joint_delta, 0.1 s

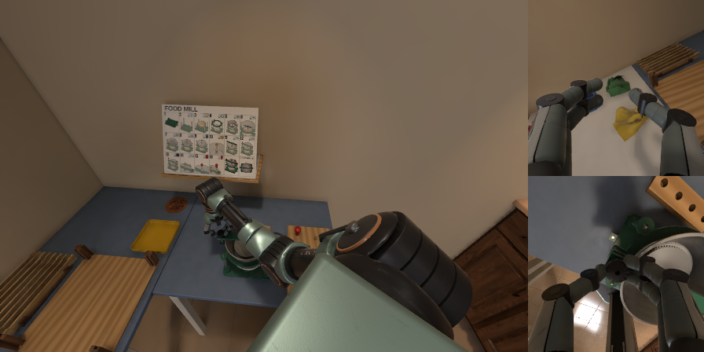R joints 26 8 75 8 -102 112, 555 -299 202, 0 0 -100, -41 -91 0, 19, tips 0 -18 145, 12 17 146, -12 18 146. L joints -18 11 128 -31 -52 108, 508 367 364, 84 43 -34, 29 -87 -39, 32, tips 0 25 145, 12 -24 147, -12 -24 147. Torso joints 925. Base. Head -48 40. Camera 111 -63 896, 51 -57 -64, -75 -66 0

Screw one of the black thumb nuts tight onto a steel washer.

R498501504501497529486t500532483i500476489m500476489 L499500501500500500501t500501500i500500500m500499500 B500500500
